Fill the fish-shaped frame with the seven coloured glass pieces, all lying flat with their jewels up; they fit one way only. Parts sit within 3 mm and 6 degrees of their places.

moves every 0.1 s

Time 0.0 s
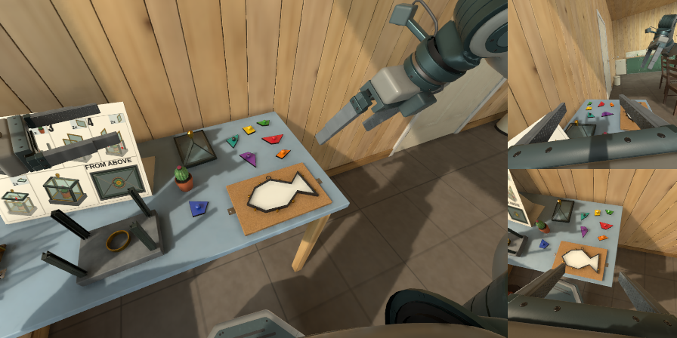C548 R549577342474590535590509544128e640556312 L417573348575514565565501424128e347606234

R500499499500500500460 L500499499
R500504499500500500460
R500513499500500500460
R497526503500500500460
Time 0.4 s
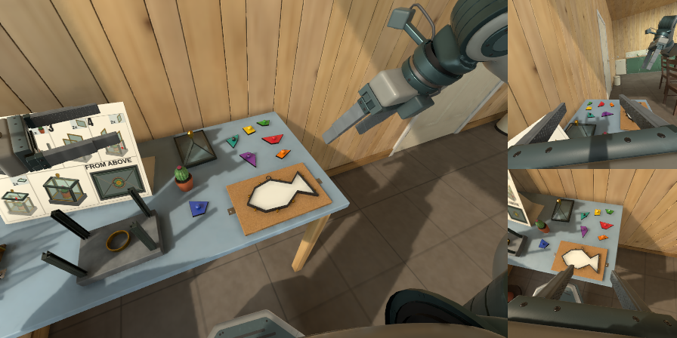C548 R548579342474590535590509544074e641556312 L417573348575514565565501424128e347606234

R492538508500500500460
R483544517500500499470
R474545527
R467541535501501499500
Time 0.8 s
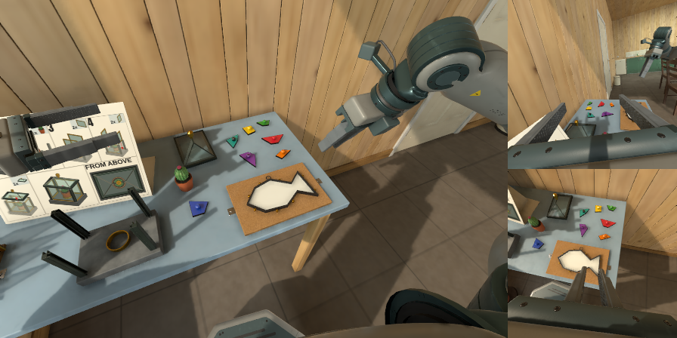C548 R543592349475591534590509544028e638563314 L417573348575514565565501424128e347606234

R462536540501501499500
R459531543501501498500
R457528545
R456525546501501498500e451520536
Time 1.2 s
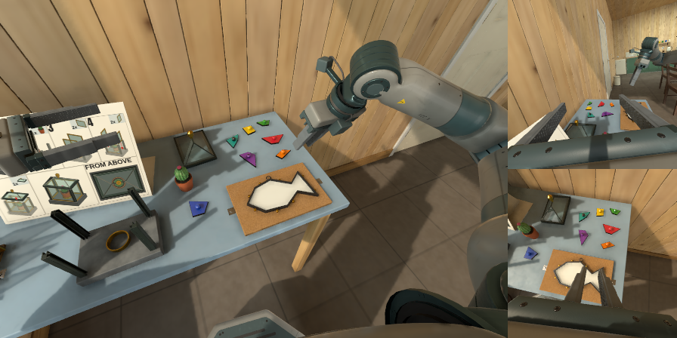C548 R530603362477591534590507543028e625573326 L417573348575514565565501424128e347606234

R456524547
R456523547501501498500
R456522548
R456521548501501499500
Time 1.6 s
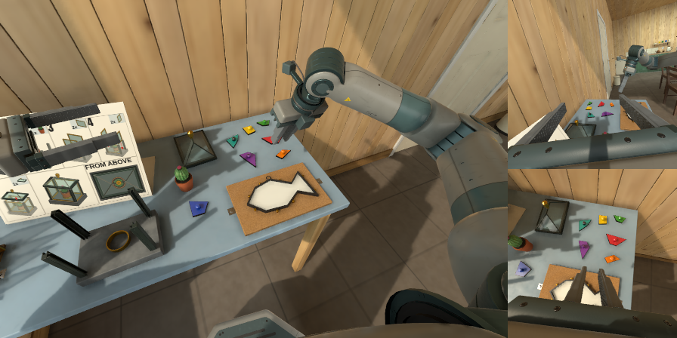C548 R517611377479592534591505542028e610578336 L417573348575514565565501424128e347606234

R456520548502501499500
R456521548502501499500
R455521548502501498500
R455521548
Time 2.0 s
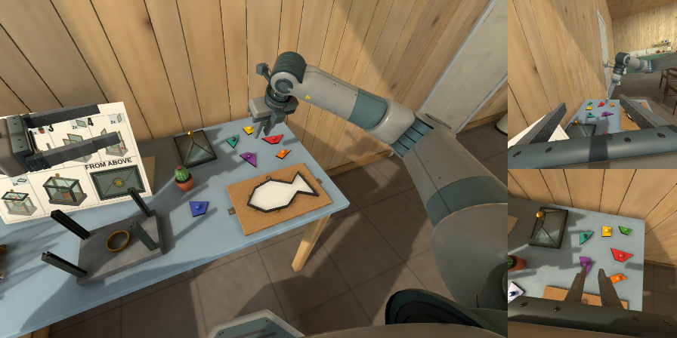C548 R503612394481592535591503542028e595576345 L418567350575514565566501424128e348600235

R456521548501501499500
R457523548501501499500
R457524547501501499500
R459525544502501499500
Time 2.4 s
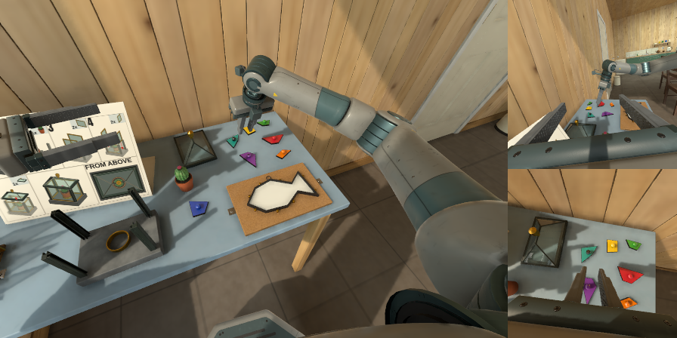C548 R490620409483592534591502541028e578577349 L418567350575514565566501424128e348600235

R463526540502501499500
R470527533
R478529525
R486527516501500500500
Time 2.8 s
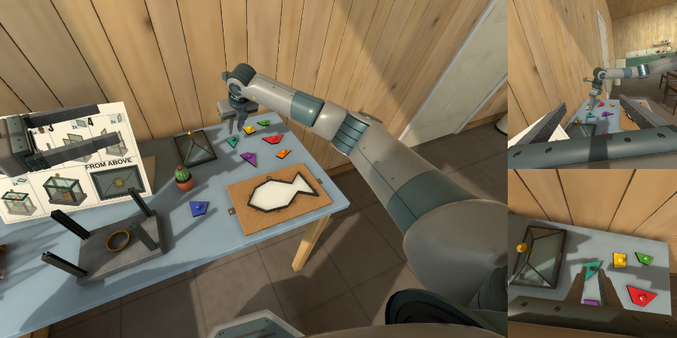C548 R480630420484592535591501540028e564578351 L418567349575514565566501424128e349600235

R493524509
R497520505
R500520502
R501518500
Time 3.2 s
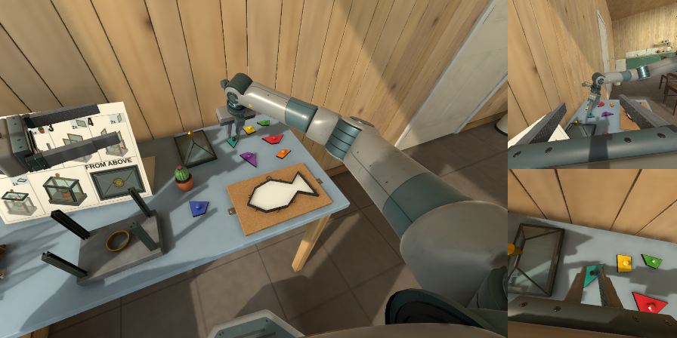C548 R479637422484592535591500540028e560581350 L418567349575514565565501424128e349600235

R501515499
R501510499
R501506500
hold
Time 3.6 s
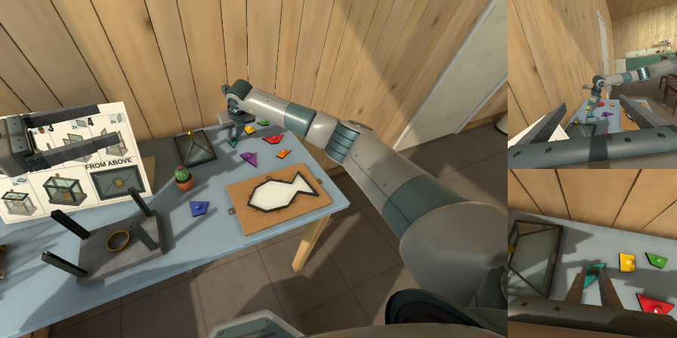C548 R479640422484592536591500540028e560584349 L418567349575514565565501424128e349600235

hold
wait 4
R502498498
hold
hold
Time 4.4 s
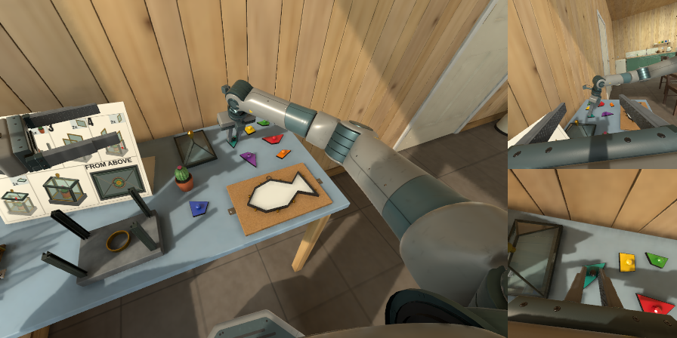C548 R479641421484592536591500540028e560584349 L418567349575514565565501424128e349600235

hold
R501498499500500500472
hold
hold
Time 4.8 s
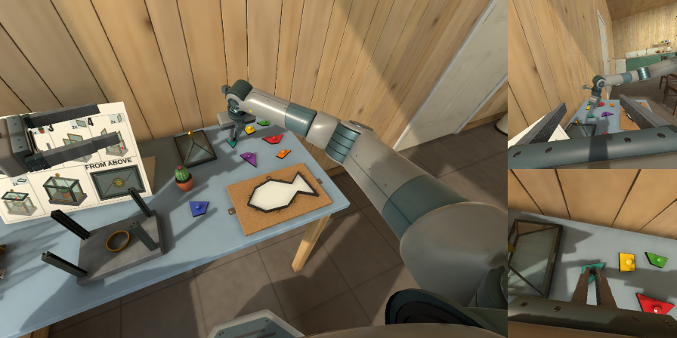C548 R479640421484592536591500540015e560584349 L418567349575514565565501424128e349600235

hold
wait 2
R501492499
R501484498
R502471496
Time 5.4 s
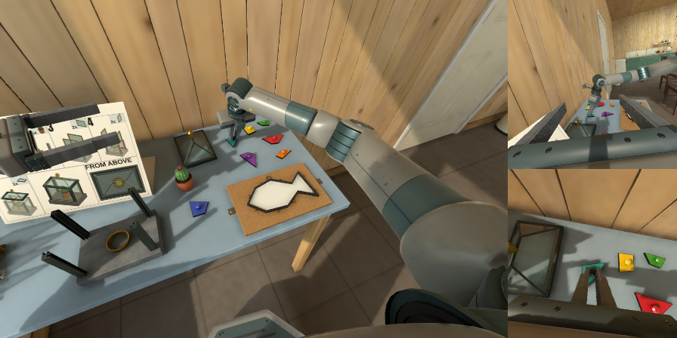C548 R479638421484592536591500540015e560583349 L418567349575514565565501424128e349600235

R504463490500498500500
R509461476500495500500
R514465461500492500500
R518473447499489500500
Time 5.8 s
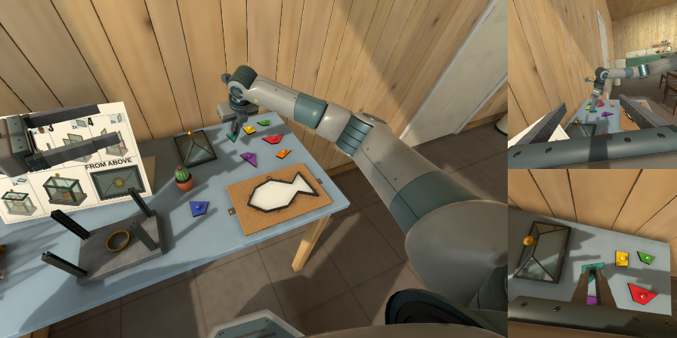C548 R481627414482592536589500545015e566579350 L418567349575514565565501424128e349600235

R521481440499488500500
R522488436499487500500
R522493434499487500500
R522496433499487500500
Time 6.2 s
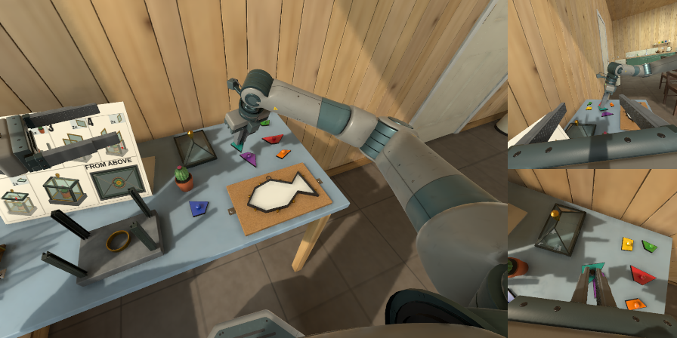C548 R488622394477592533582500557015e580580348 L418567349575514565565501424128e348600235

R523497433499487500500
R523499433499487500500
R522500433499487500500
R522502433498487499500
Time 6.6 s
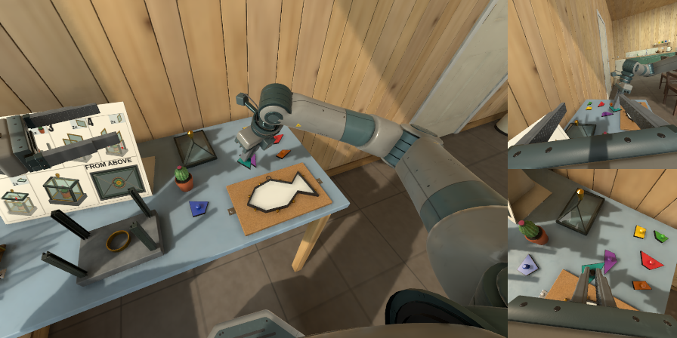C548 R494622374473592530574500568015e593582343 L418567350575514565565501424128e348600235

R522503434499487499500
R521505437499488499500
R519508442499489500500
R516512450499490500500
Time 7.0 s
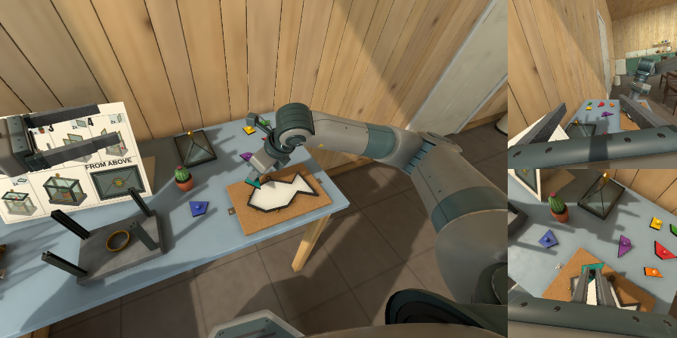C548 R500630353470592526565499576015e600590337 L417573348575514565565501424128e347606234

R513515460499492500500e519507487
R509517473499494500500
R505517484
R503516492
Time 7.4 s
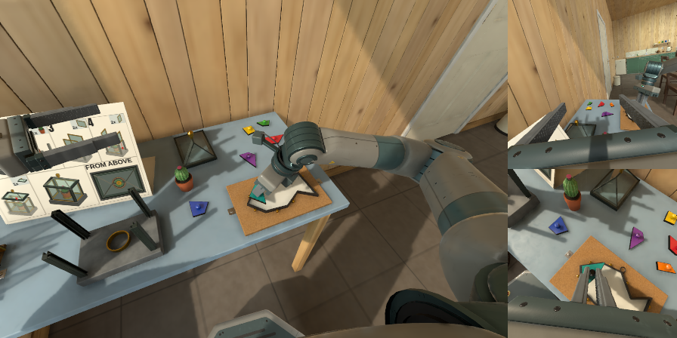C548 R502635345469592523560500580015e605593333 L417573348575514565565501424128e347606234

R501513496
R501509499
R501505499
R501502500
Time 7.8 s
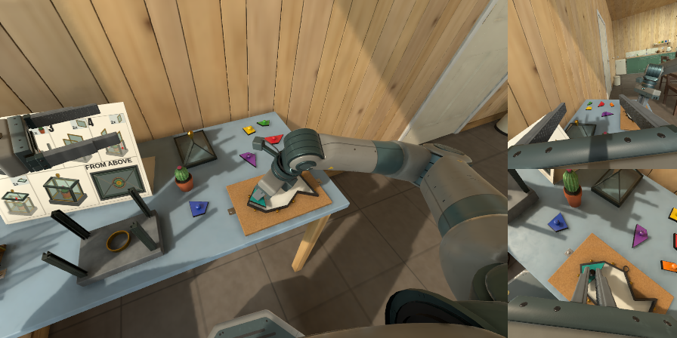C548 R502639344469592523559500580015e606595332 L417573348575514565565501424128e347606234

hold
hold
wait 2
R501501499
R501504500
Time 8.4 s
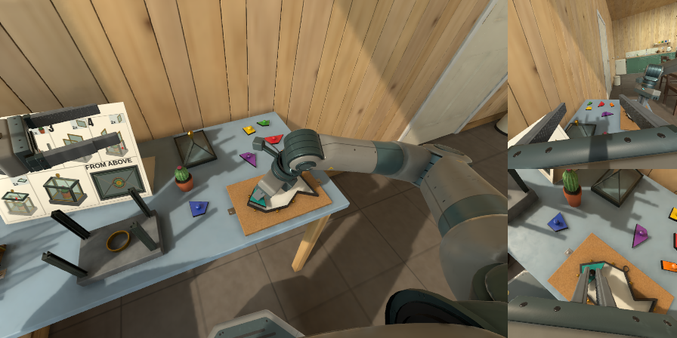C548 R502639344469592523559500580015e606595331 L417573348575514565565501424128e347606234

R501506500
R501508500
R500507499
R499506498
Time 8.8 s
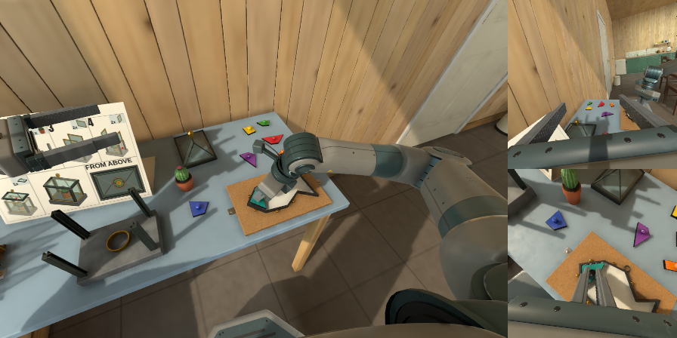C548 R502642344469592523560500580015e607596331 L417573348575514565565501424128e347606233

R499504498
R499503498
hold
hold
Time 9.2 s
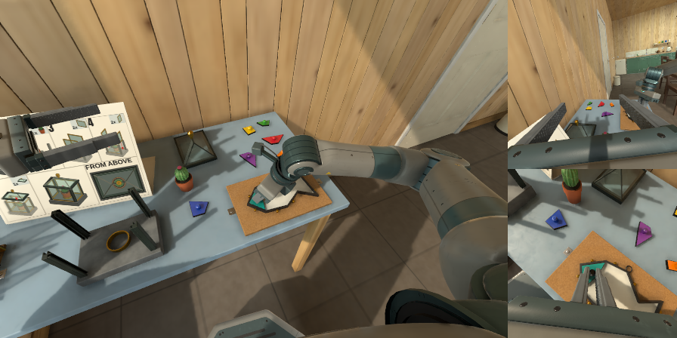C548 R502643344469592523559500580015e606597330 L417573348575514565565501424128e347606234

hold
R500499500500500500513
hold
hold
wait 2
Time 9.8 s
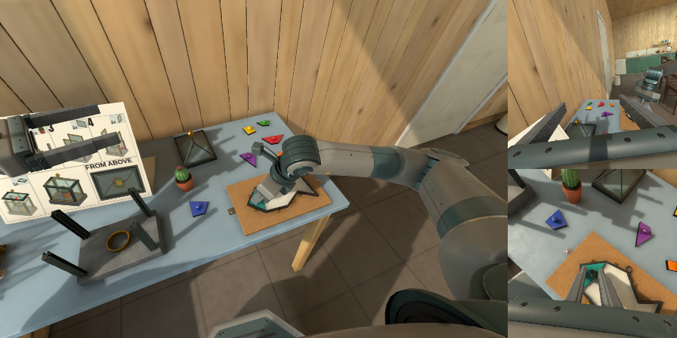C548 R502643344469592523559500580028e606597330 L417573348575514565565501424128e347606234

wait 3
R501493499
R501485500
R502474505
R504467513500501500500
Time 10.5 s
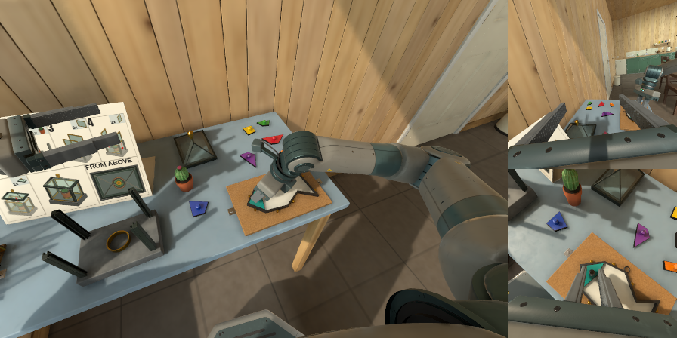C548 R502639344469592523559500580028e606596331 L417573348575514565565501424128e347606234

R507468530500502500500
R511474545500504500500
R514482558500504500500
R516488563500504500500e507483503
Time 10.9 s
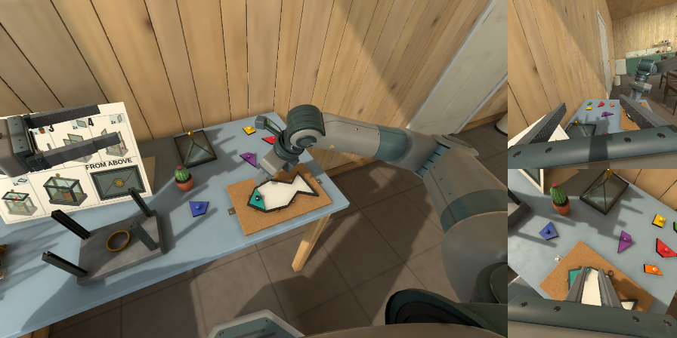C548 R505631356469592524562500579028e607589334 L417573348575514565565501424128e347606234

R516492566501504500500e506485503
R516495566501504500500
R516497566501505500500
R516499566501505500500
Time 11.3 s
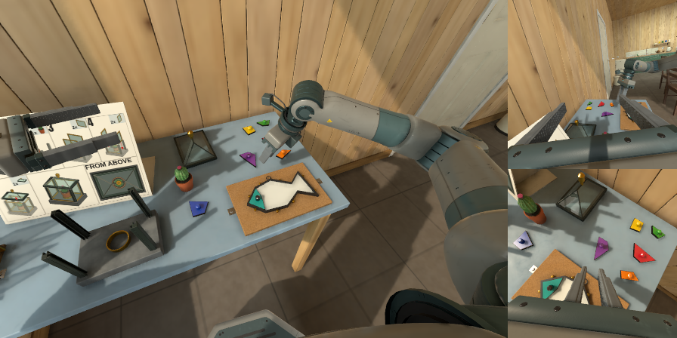C548 R509629377471592525565500576028e608585335 L417573348575514565565501424128e347606233

R516500566501505500500
R516501566501504500500
R516504566501504500500
R515506565501504500500
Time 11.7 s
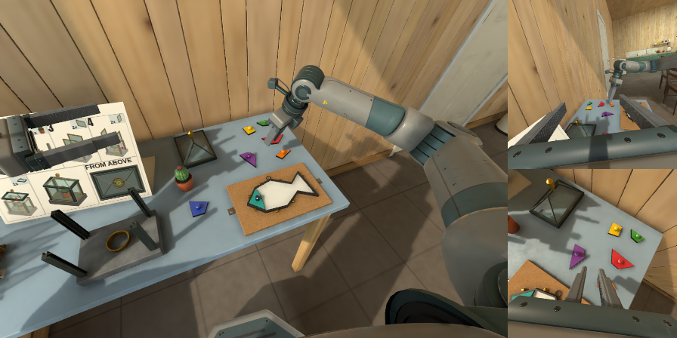C548 R515623400472592526568501573028e606577339 L418567350575514565566501424128e348600235

R515510561501505500500
R513514554
R510520542502504500500
R507524529
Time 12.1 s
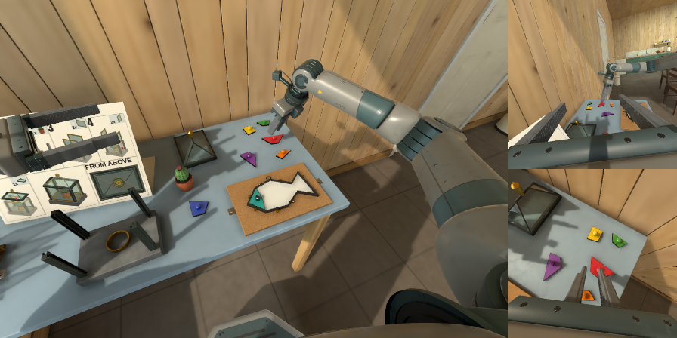C548 R519627418473592527571501570028e600577342 L418567350575514565566501424128e348600235

R505525517
R503523508
R501521503
R500520500
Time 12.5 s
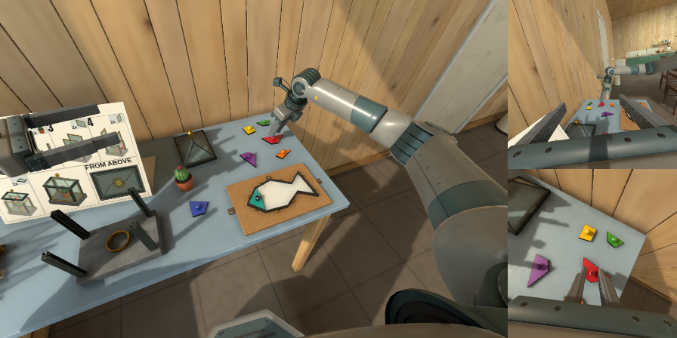C548 R520635423473592528572500569028e597580342 L418567349575514565565501424128e348600235

R500518499500500500500
R501514499
R501509499 L501499499
hold
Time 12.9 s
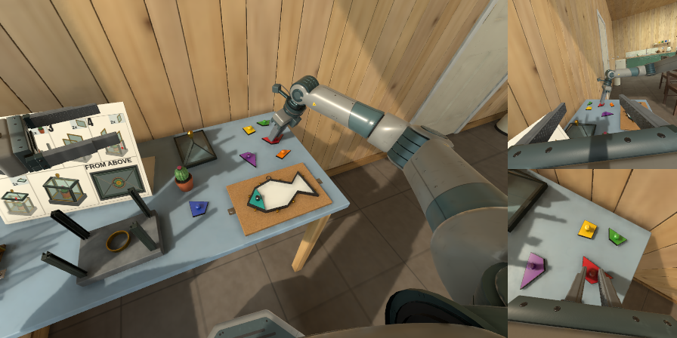C548 R520640423473592528572500569028e597582342 L418567350575514565565501424128e348600235

R500502499
hold
hold
hold
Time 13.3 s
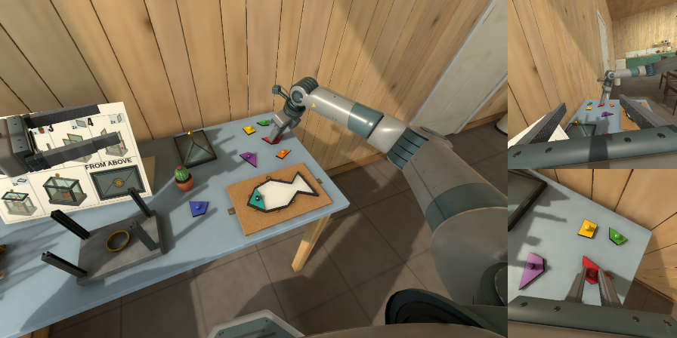C548 R520641423473592528572500569028e597582342 L418567350575514565565501424128e348600235

R501499499500500500472
hold
hold
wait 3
R501492499
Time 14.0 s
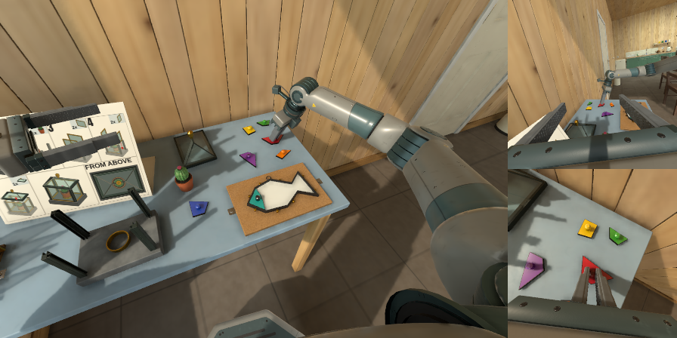C548 R520641423473592528572500569014e597582342 L418567349575514565565501424128e348600235

R501484499
R501470496500502500500
R502461492500505500500
R506460482500512500500
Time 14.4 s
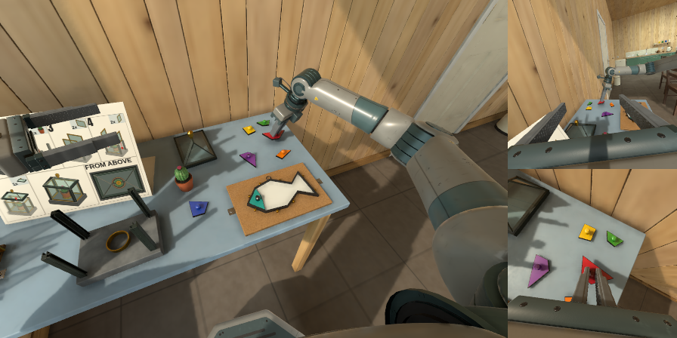C548 R521632421474592529574500567014e598580342 L418567349575514565565501424128e348600235

R509465472500518500500
R511474464500522500500
R513482460500524500500
R513489458500525500500
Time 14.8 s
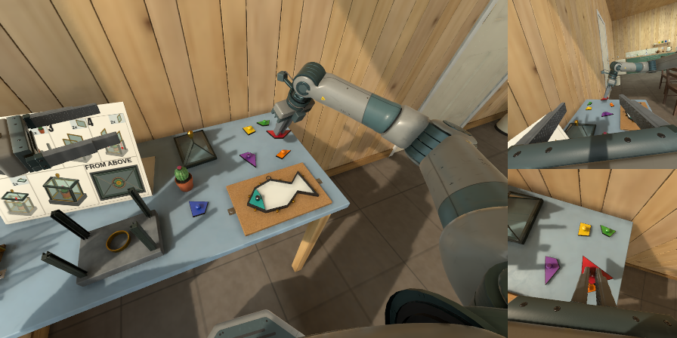C548 R524624411482592535588499548014e604577340 L418567349575514565565501424128e348600235

R513492458500526500500
R513495458499526500500
R513496457499525500500
R513498457499525500500
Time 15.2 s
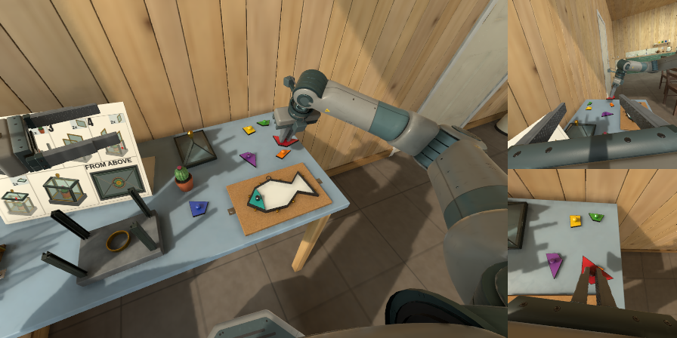C548 R528623398492592539598500522014e609578337 L418567350575514565565501424128e348600235

R514498457500525500500
R514500457500526500500
R514500457499526500500e499504499
R513501457499526500500e500496502
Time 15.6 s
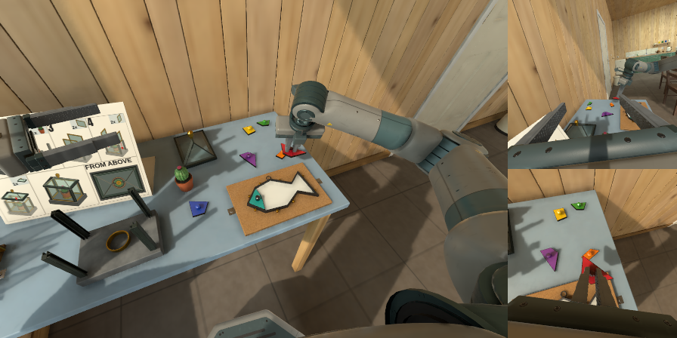C548 R532622385502592540600500494014e610581335 L418567350575514565565501424128e348600235

R513502458499526500500e500487505
R514503458499526500500e500482506
R514504458499525500500e499480507
R513506460499524500500e498482507
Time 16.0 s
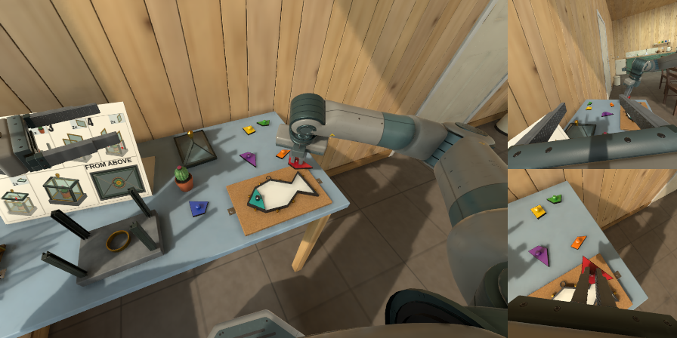C548 R536623372513592537594501467014e611576337 L418567350575514565565501424128e348600235

R512508463499522499500e496485507
R510512469499519499500e495489506
R508515475499516500500e495490505
R505518482499511500500e497492504
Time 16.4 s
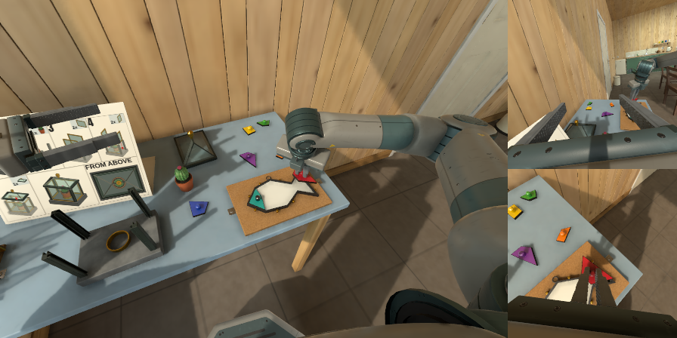C548 R538634360521592534585500448014e609578336 L417573348575514565565501424128e347606233

R503518489500507500500e498490504
R502516494e499491503
R501513498e499491503
R501509499e500492502
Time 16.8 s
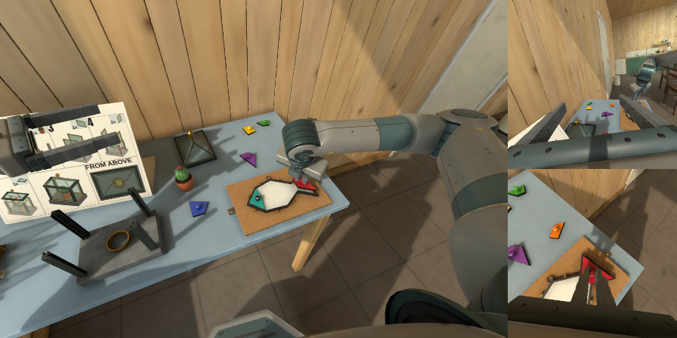C548 R539639359522592533583500444014e608575337 L417573348575514565565501424128e347606233

R501505499e500492502
Re499493502
R501501499
R500500499
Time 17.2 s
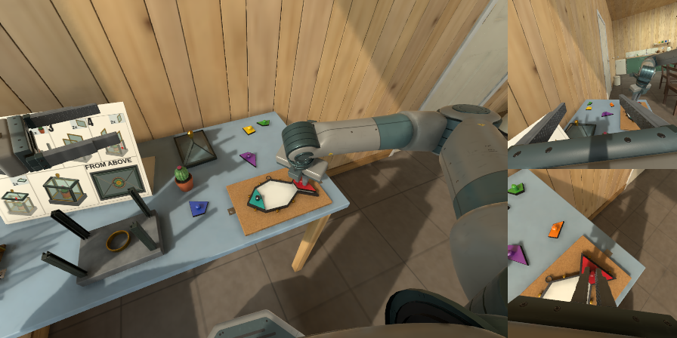C548 R539640359522592533583500444014e608573338 L417573348575514565565501424128e347606234

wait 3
R501500500
hold
R501501500
hold
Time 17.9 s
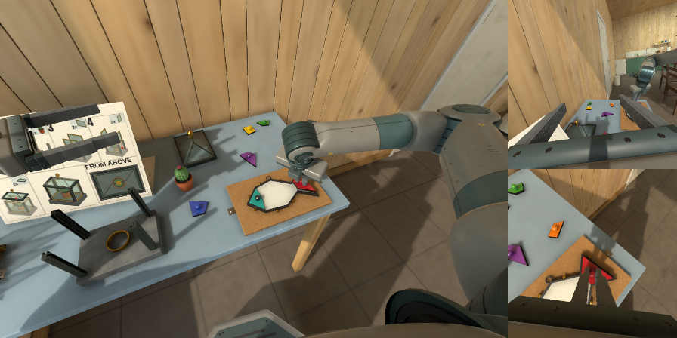C548 R539640359522592533583500444014e608573338 L417573348575514565565501424128e347606234

hold
R500500499
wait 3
R501500500
hold
hold
R501500499
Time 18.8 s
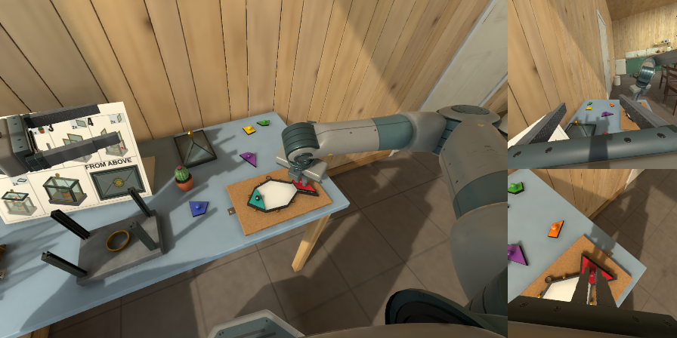C548 R539641359522592533583500444014e608573338 L417573348575514565565501424128e347606234

R501501499
R501502499
R501503499
R501503499
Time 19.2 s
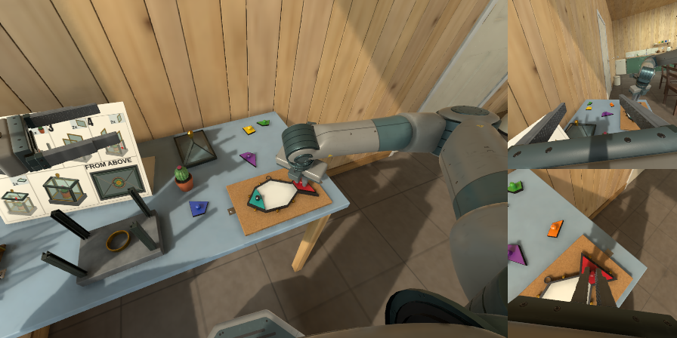C548 R539642359522592533583500444014e608574338 L417573348575514565565501424128e347606234

R501503499
R500503499
hold
hold
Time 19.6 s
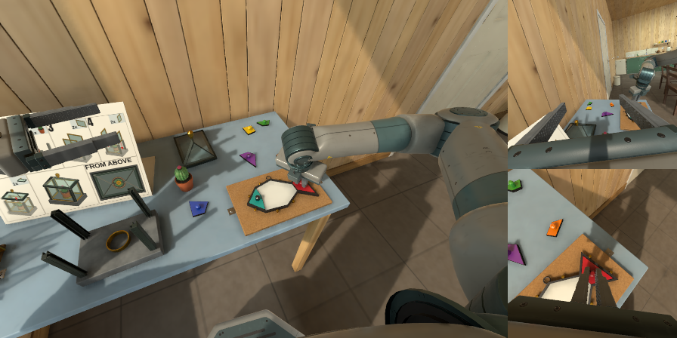C548 R539643359522592533583500444014e608574338 L417573348575514565565501424128e347606234

hold
hold
R501499499500500500514
hold
hold
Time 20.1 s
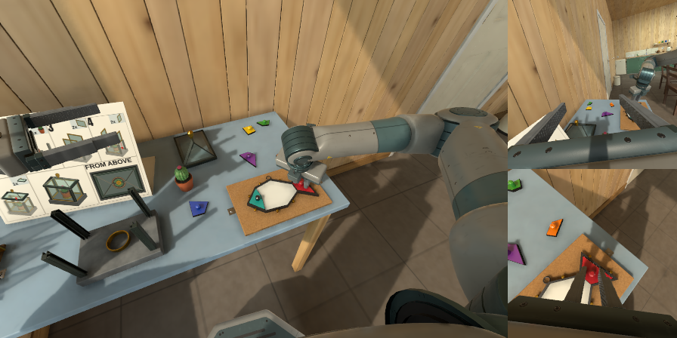C548 R539643359522592533583500444028e608575338 L417573348575514565565501424128e347606234

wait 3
R501493499
R500485500
R497474505500498500500
R493467512500495500500
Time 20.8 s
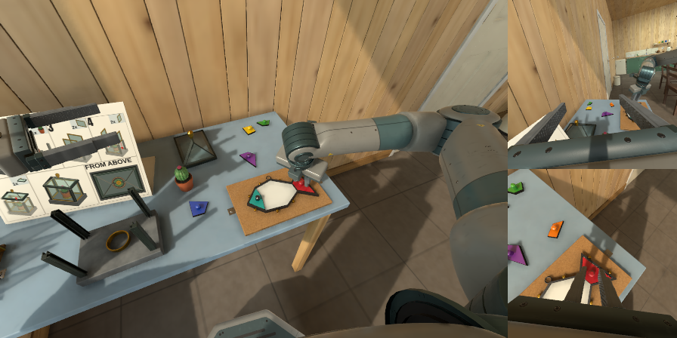C548 R539640359522592533583500445028e608573338 L417573348575514565565501424128e347606234

R485468527500489500500
R477474541500484500500e487480510
R470482552500481500500e485484511
R467487557500479500500e481486512
